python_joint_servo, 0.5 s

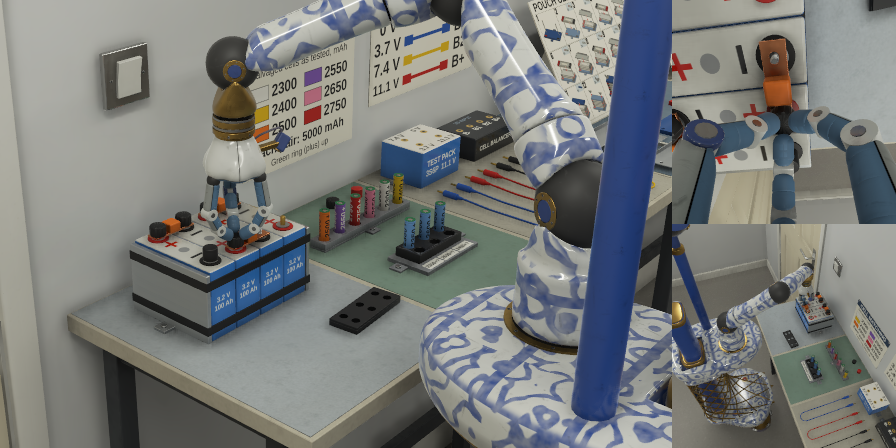R joints 26 48 62 94 -46 67 -96, 537 123 148, 1 0 -100, -80 59 -1, 10, tips 0 -12 144, 12 6 145, -12 6 144. Torso joints 580. Base. Camera -502 1179 853, 57 -71 -43, -77 -63 2
arm.servo_j([0.459, 0.840, 1.089, 1.643, -0.805, 1.163, -1.671])
arm.gripper.move(0.010)
arm.move_thumb(0.000, -0.012, 0.144)
arm.move_index(0.012, 0.006, 0.145)
arm.move_middle(-0.012, 0.006, 0.144)
torso.move(0.580)
base.move(0.000, 0.000, 0.000)

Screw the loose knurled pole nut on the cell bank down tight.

arm.servo_j([0.349, 0.731, 0.879, 1.643, -0.634, 1.070, -0.775])
arm.gripper.move(0.011)
arm.move_thumb(0.000, 0.007, 0.132)
arm.move_index(-0.016, -0.009, 0.123)
arm.move_middle(0.014, -0.008, 0.124)
torso.move(0.579)
